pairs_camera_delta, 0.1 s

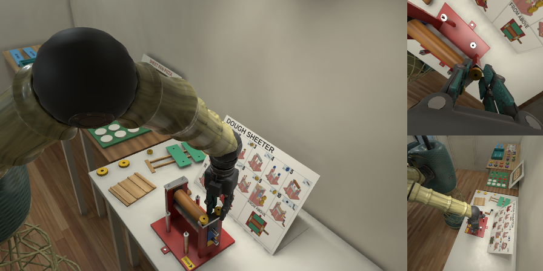R 43 211 953, -4 81 58, 89 29 -34, 29. Base. Camera 913, 3 -82 -58

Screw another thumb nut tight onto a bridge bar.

position x=+0 y=-1 z=+0 rotation rx=+1.2 ry=-22.6 rz=-16.4 | base forward=+0 left=+0 turn_left=+0.0
